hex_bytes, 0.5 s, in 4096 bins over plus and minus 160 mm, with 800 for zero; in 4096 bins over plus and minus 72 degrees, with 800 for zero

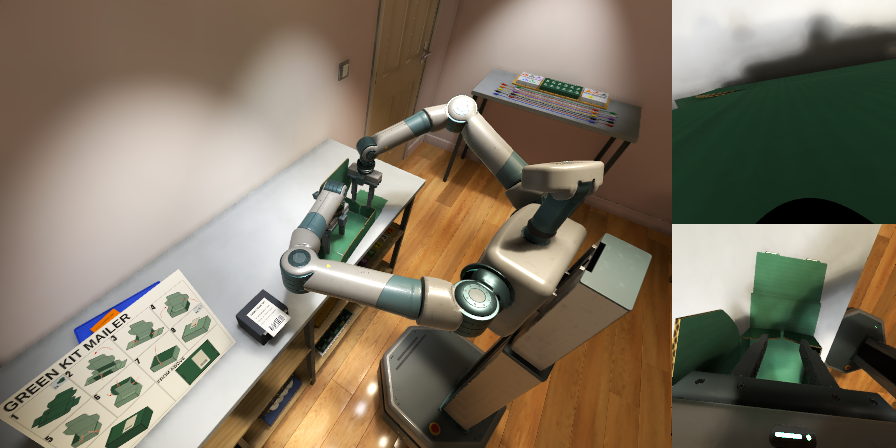R 140 905 982, 0 100 -1, 86 -1 -51, 59. L 30 963 812, 3 100 0, 51 -2 86, 104. Base. Camera 1845, 3 73 68, 100 -4 0

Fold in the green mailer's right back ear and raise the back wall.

7F680A7F78008008008DD8164276BE60B7F07FAC5B801801801
